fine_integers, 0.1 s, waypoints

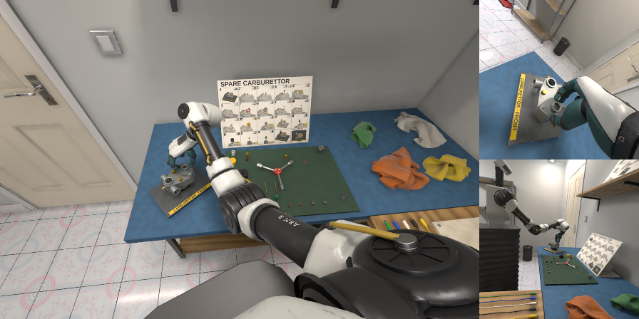R 570 -55 116, 0 4 -100, 13 99 4, 32, tips 15 24 125, 23 70 126, 6 71 126, -10 40 66, -21 40 59. Base. Head -26 49. Camera 69 -36 694, 58 -28 -76, -43 -90 1
56955,-5481,11565,-2111,-31303,-697,3198,1479,2354,12477,2325,7046,12551,637,7056,12557,-1024,4032,6626,-2126,3953,5921,0,0,0,-4484,8511

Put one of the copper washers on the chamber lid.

56931,-5404,12844,-2111,-31304,-697,3203,1468,2367,12477,2351,7109,12552,632,7110,12549,-1043,4054,6647,-2092,3952,5945,16,-46,7,-4463,8507
